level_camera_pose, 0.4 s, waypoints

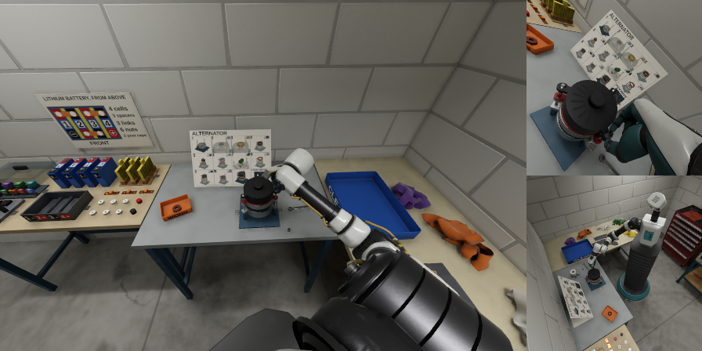R 54 549 545, 1 100 0, -41 1 91, 6, tips 15 31 124, 16 61 126, 7 44 67, -10 39 60, -22 40 54. Base. Head -37 41. Camera 733, 0 66 75, 100 0 0
R514637386501600500459501591006t500500500i500500500m500500500r500500500l500500500 B500500500 E500500

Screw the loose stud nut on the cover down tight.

R513637386501600500408501538007i499502500m500500503r500500503l500500503
